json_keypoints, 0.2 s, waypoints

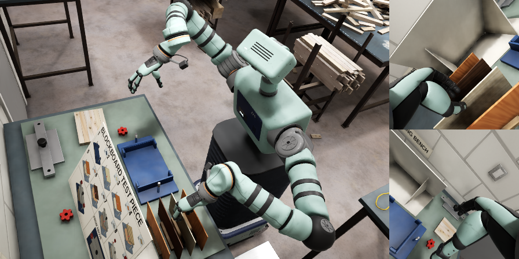R 518 -112 1155, 0 0 -100, 100 0 0, 81, tips 13 -10 103, 18 89 104, 3 90 105. L 522 280 968, 5 1 -100, -100 -5 -5, 19, tips 13 -24 105, 17 -55 105, 4 -55 105. Base. Camera 770 630 1830, -36 -57 -74, -91 40 14
{"right": {"points": [518.0, -111.9, 1275.0, 467.4, -111.9, 1155.1, 568.0, -112.0, 1154.9], "thumb": [12.6, -10.3, 103.3], "index": [17.8, 89.0, 104.3], "middle": [3.4, 89.6, 105.3]}, "left": {"points": [515.5, 279.1, 1087.5, 502.2, 279.0, 966.7, 541.1, 281.0, 968.7], "thumb": [12.7, -23.5, 104.6], "index": [17.5, -55.2, 105.4], "middle": [3.6, -55.0, 104.9]}, "base": [0.0, 0.0, 0.000]}

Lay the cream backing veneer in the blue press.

{"right": {"points": [518.0, -111.9, 1275.0, 467.5, -111.8, 1155.1, 568.1, -111.9, 1154.9]}, "left": {"points": [515.3, 280.0, 1068.9, 502.3, 279.7, 948.0, 541.4, 281.7, 950.2], "thumb": [12.6, -23.7, 104.0], "index": [17.4, -55.4, 105.5], "middle": [3.6, -55.2, 105.0]}}
